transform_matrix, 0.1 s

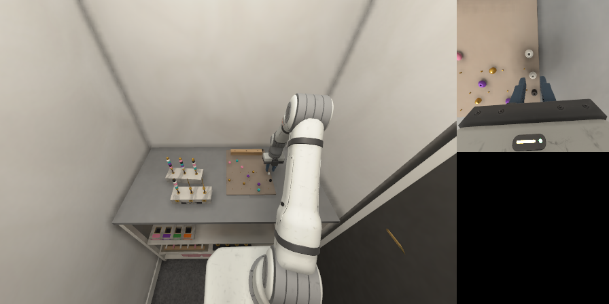R 593 -120 909, 0 0 -100, 0 -100 0, 27. Base. Camera 6 148 1617, 72 -2 -69, -3 -100 0
matrix: 1.000 0.003 0.004 0.593 0.003 -1.000 0.001 -0.120 0.004 -0.001 -1.000 0.909; gripper: 0.027
base: 0.000 0.000 0.000

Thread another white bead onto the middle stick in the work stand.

matrix: 1.000 0.003 0.004 0.592 0.003 -1.000 0.001 -0.120 0.004 -0.001 -1.000 0.905
